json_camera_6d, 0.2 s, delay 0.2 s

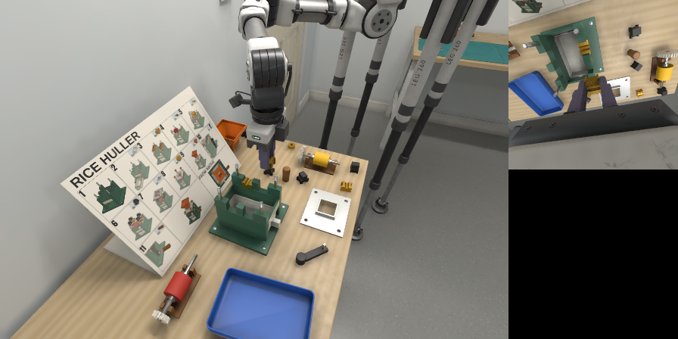R 32 -23 633, 4 72 69, 42 -64 64, 24. Base. Camera 614, -2 -72 -69
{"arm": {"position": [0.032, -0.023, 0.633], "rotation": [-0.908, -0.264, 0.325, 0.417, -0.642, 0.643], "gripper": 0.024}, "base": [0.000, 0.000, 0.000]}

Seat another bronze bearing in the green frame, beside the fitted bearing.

{"arm": {"position": [0.023, 0.006, 0.655], "rotation": [-0.908, -0.267, 0.322, 0.417, -0.639, 0.646], "gripper": 0.000}, "base": [0.000, 0.000, 0.000]}
